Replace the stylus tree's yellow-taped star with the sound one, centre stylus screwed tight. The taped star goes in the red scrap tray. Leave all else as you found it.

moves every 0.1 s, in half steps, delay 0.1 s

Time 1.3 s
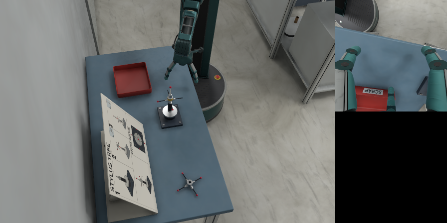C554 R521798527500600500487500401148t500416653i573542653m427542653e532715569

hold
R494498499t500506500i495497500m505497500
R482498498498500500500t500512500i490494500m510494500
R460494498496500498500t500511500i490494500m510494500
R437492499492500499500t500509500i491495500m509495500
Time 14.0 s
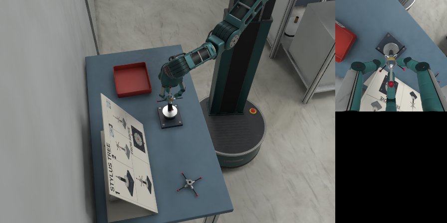C554 R506771470500600500535500406033t500475652i522512653m478512653e559715500

R500504500498506500500
hold
hold
hold
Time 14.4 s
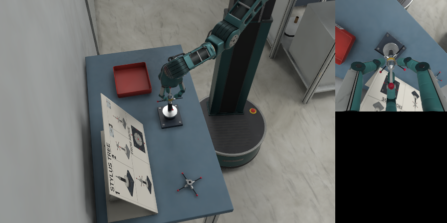C554 R506771470500600499533499405033t500475652i522512653m478512653e559715500

Rt500506500i495497500m505497500
Rt500511500i490494500m510494500
Rt500512500i489494500m511494500
Rt500505498i493496497m507496497
Rt500517490i478487485m522487485
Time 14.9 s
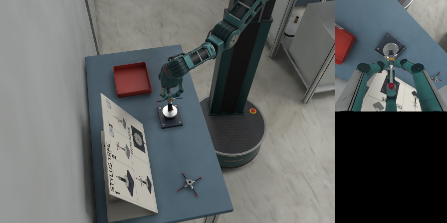C554 R506771470500600500533500405013t500485653i513508653m487507653e559715500

Rt500530480i464479468m535480468
Rt500537471i457475453m542476454
hold
Rm541477456
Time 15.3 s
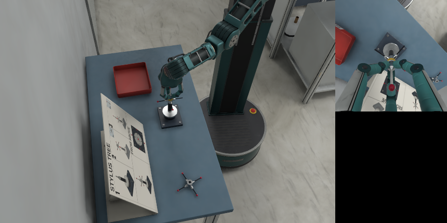C554 R506772470500600500533500405008t500488650i511507651m490506650e559715500

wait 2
R502494500500454500500
R502492500500406500500
R504492500500386502500
R502492500500386502500
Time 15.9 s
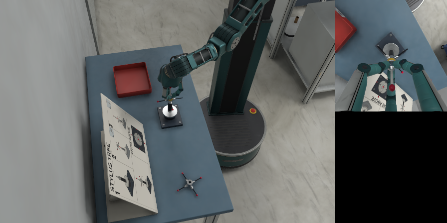C554 R506772470501600500569499427008t500488650i512507651m490506650e565725505

R502492502498384502500
R502492502498384500500
R502492502498386500500
R502492502498394502500t500528481i464479468m533481470
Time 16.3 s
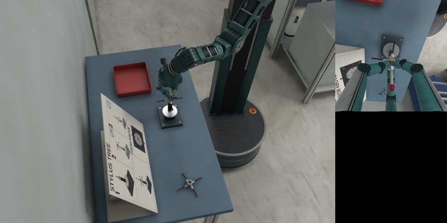C554 R506772470501600501600499502008t500488650i512507651m490506650e570734514

R500492502498428502500t500510495i486492492m513492492
R500492502498476500500t500499500i500500501m500500501
R500494502498538500500t500499500i501500500m499500500
R500496502500588500500t500499499i501501499m499500499
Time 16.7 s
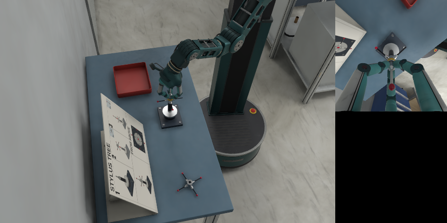C554 R506771470500600500592500539012t500486651i513507653m488507652e571735516

R500498500500610500500t500499499i501501499m500500498
R500500498500614500500t500495500i505503500m496502499
R500500500500614500500t500492501i506504500m493504500
R500500500500614500500t500499502i499499501m496502502
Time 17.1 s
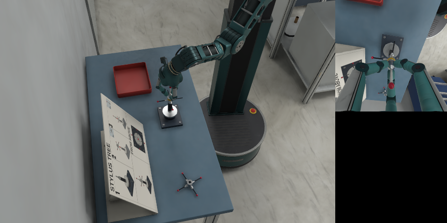C554 R506771470500600499593500462019t500482651i516509652m485508651e568728507

R500500500502612500500m497502501
R500500498502606500500i497498501m498501501
R500498500502570500500t500505500i496498500
R500498500500530500500t500515492i481489488m520489489
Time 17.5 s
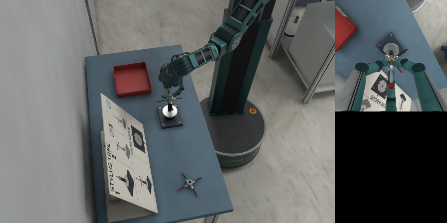C554 R506771470500600500540500408021t500482653i515508653m481511652e560716500

R500500500500508500500t500502500i498499500m502499500
R500498500500496500500m501499501
R500498498498456500500t500511495i484491491m510494495
R500502498498412498500t500526484i467481473m528484479
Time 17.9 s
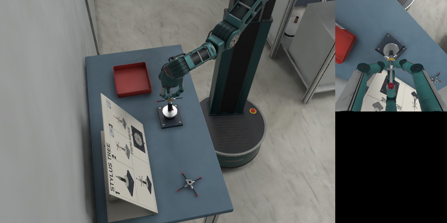C554 R506771470500600500538500407015t500485653i513508653m485508651e561718501

R500500500500390500500
R500498500500384502500t500524484
R500498498500384502500t500525484i469482473m527484479
R500498498498384500500t500525483m527484478
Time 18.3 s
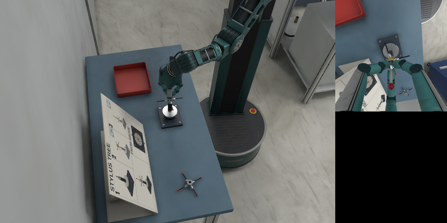C554 R506771471501600500588499452009t500487651i511506652m488507650e567728507

R500498500498386500500t500525484m527484479
R500498500498394502500t500519488i475485481m521488485
R500498500500430502500t500507497i491495495m508496496
R500498500500478500500t500499500i501500500m499500500
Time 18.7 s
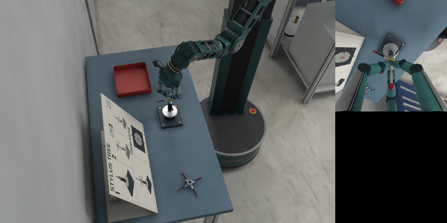C554 R506771471500600500595500531009t500487651i511506652m488507650e570735516

R502498500500538498500t500499500
R502500500500586498500t500498500i501501500m499501500
R500500498500610500500t500499499i501501499m499501499
R500500500500614502500t500495499i506503499m495503500
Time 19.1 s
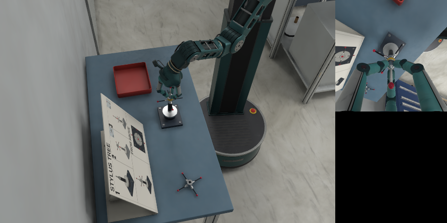C554 R506771470501600500600499504015t500484652i513508652m486508650e570733512

R500500500502614502500t500493500i508504499m493504501
R500500500502616500500t500501502i499499501m498501503
R500500500502616500500t500502501i498499501m505497502
R500500500502606500500t500504501
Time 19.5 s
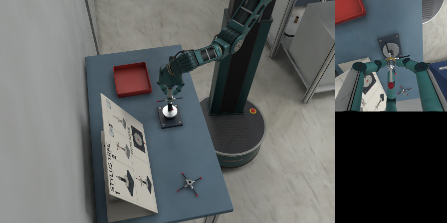C554 R506771470500600499570499428024t500481652i517510652m481511652e564722503

R500498502502568500500t500505500i495497500m504498500
R500498502500530500500t500504499i494497498m504497498
R500500500500510500500t500517492i479488488m519489488
R500498500500496500500t500517490i478488485m522487485
